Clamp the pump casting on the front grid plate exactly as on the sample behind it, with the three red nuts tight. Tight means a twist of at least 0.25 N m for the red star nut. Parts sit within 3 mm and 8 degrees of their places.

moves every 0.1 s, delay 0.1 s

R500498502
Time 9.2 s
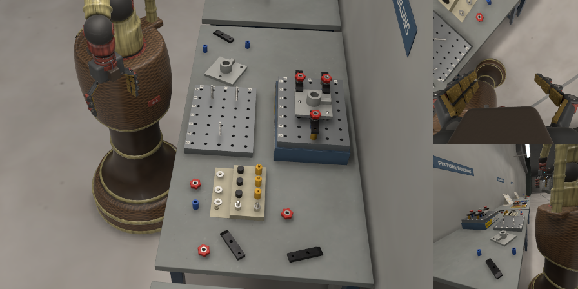C548 R413773537499600500427499432132e404652628

R500498501 B501498503
B504492512
B509483524
B513475535
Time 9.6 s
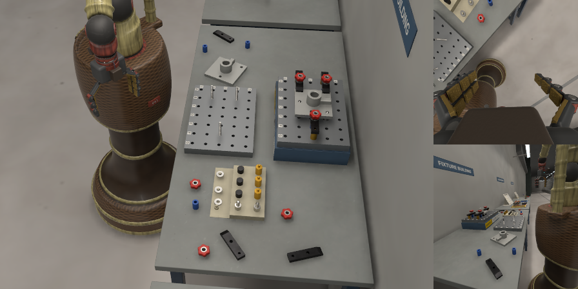C548 R416773536499600499428499430132e404652627

B517468546
B521461556
B525455564
B527451570
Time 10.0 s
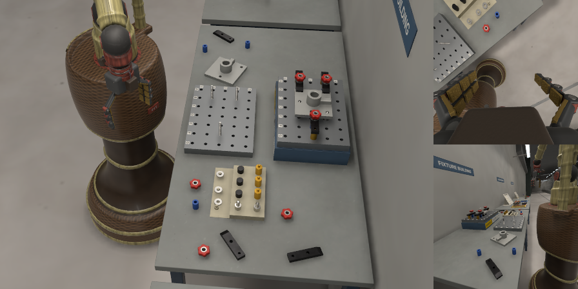C548 R429773523499600499439499420132e404652613

B529448575
B531446578
B532446579
B531447577
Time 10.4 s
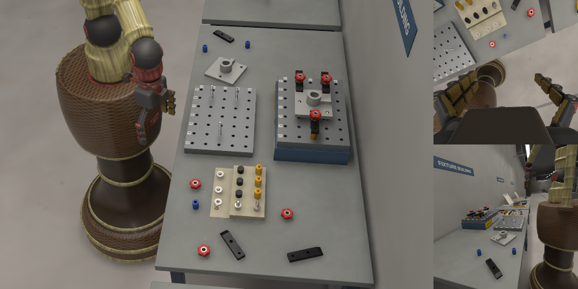C548 R452773509500600499459499409132e408652592

B529449574
B527452570
B524456563
B521461555
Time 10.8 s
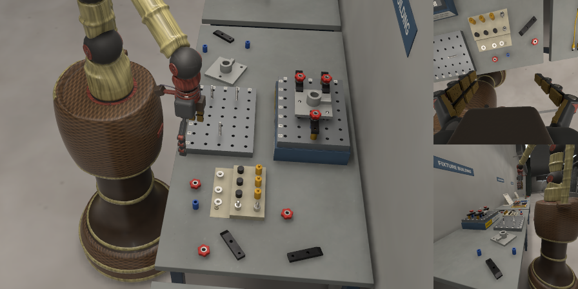C548 R477773500500600499479499402132e416652572

B517468545
B513476534
B508484522
B504493511
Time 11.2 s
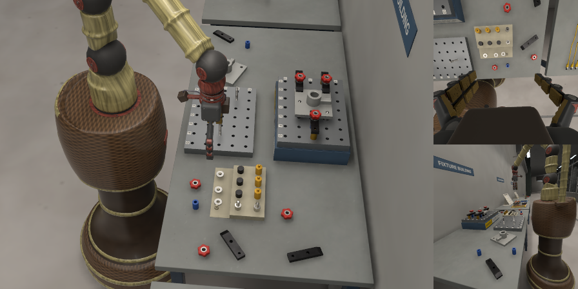C548 R492773498500600499492499400132e423652561

hold
hold
hold
hold
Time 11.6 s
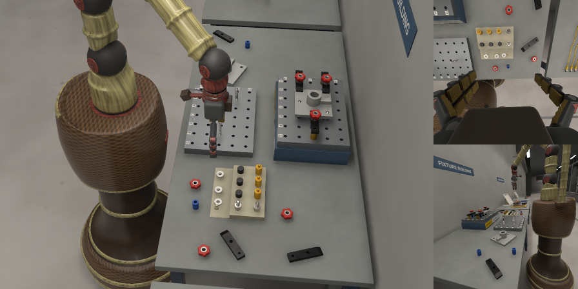C548 R493773499500600499493499400132e424652560

hold
hold
hold
R503499503500500500460
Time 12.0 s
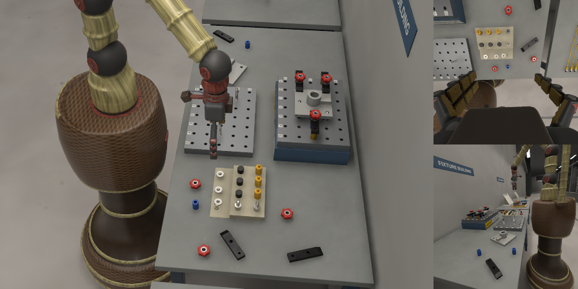C548 R494773498500600499493499400132e425652559

R509503504500500500460
R517515506500500500460
R523528508
R528538508
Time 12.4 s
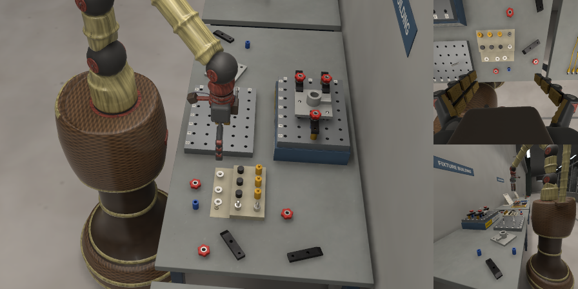C548 R499778500499600500493500400129e428654557

R530544509500500499460
R529547510500500499460
R528547510500499498460
R528547510500499498460
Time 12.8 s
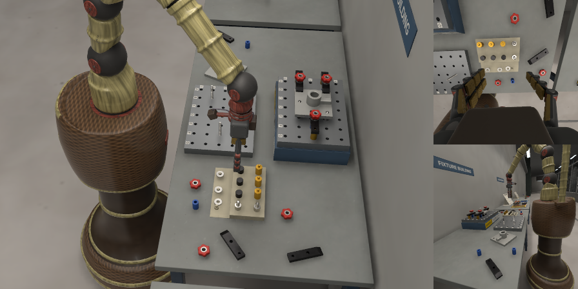C548 R512798503499600500493500400096e443661550

R527547509500500499460
R525547508500500499460
R523546507499500498465
R517540507
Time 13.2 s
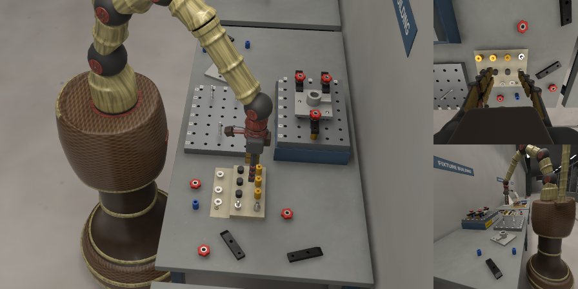C548 R524819506499600500493500400059e459672544

R512531505
R506519503500500499500
R501510502
R500503501
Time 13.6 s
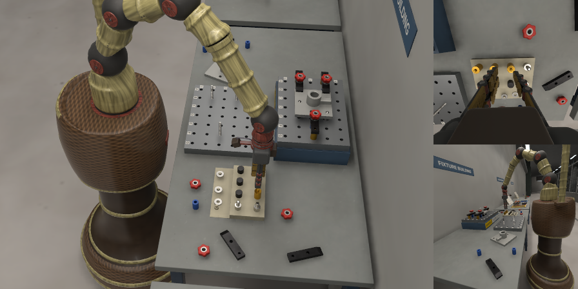C548 R529831508499600500493500400038e468681541

R500501501
hold
hold
hold
hold
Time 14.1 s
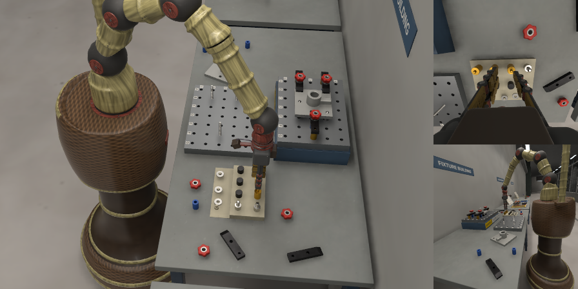C548 R529832508500600500493500400038e469682541

hold
hold
R498497501
hold
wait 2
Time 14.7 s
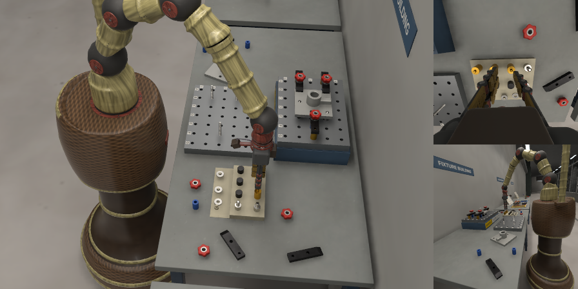C548 R529832508500600500493500400038e469682541

R499501497
R499504492
R499509491
R500513493
R499517497
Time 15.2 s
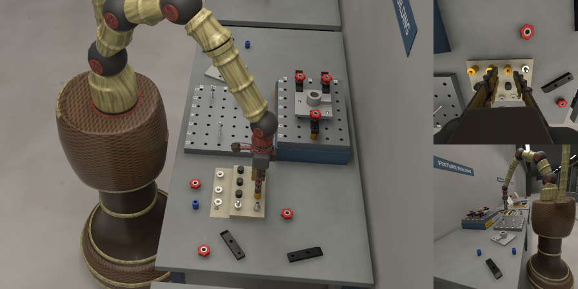C548 R529834505500600500493500400038e470684539

R499517500
R499513501
R499509501
hold
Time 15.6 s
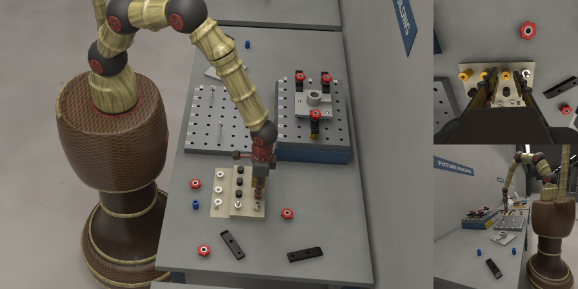C548 R529842504500600500493500400038e473689537

hold
R499498501500500500476
hold
hold
hold
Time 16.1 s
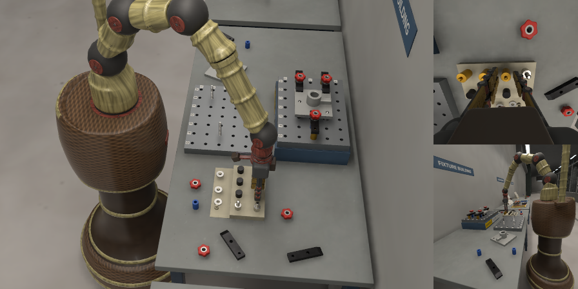C548 R529843504500600500493500400038e474690536

hold
hold
hold
hold
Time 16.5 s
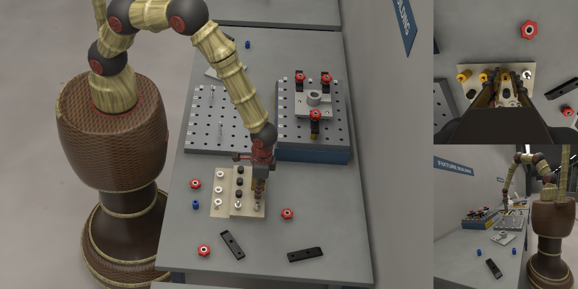C548 R529843504500600500493500400023e474690536

hold
hold
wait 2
R499492501
R499484501
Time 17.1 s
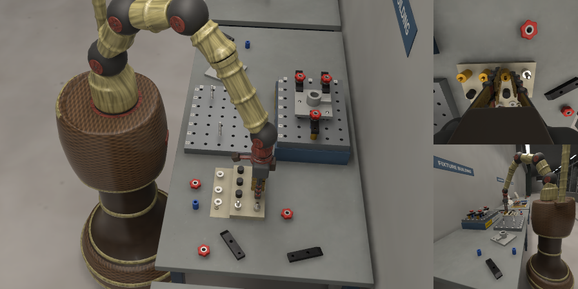C548 R529843504500600500493500400022e474690536

R498476502
R495473506
R490474517
R483477530
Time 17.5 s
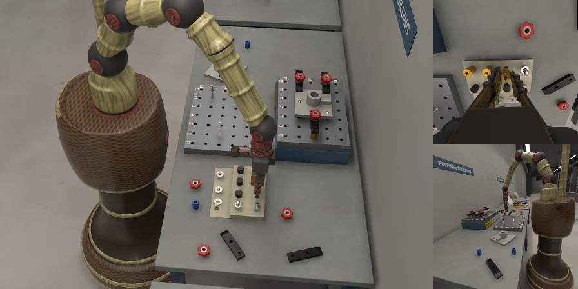C548 R528835505500600500493500400022e470684539

R475482541
R471486548500500500500
R469492551
R469495551
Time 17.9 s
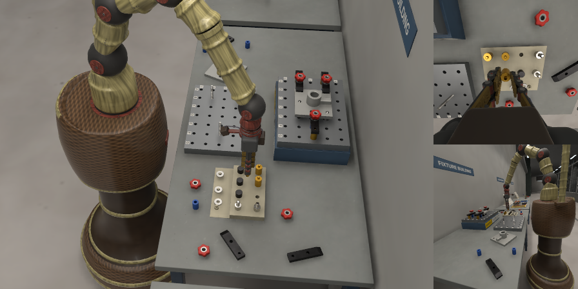C548 R519828521501600499493499400022e461674549

R469499551
R469502550
R469505549
R471508547
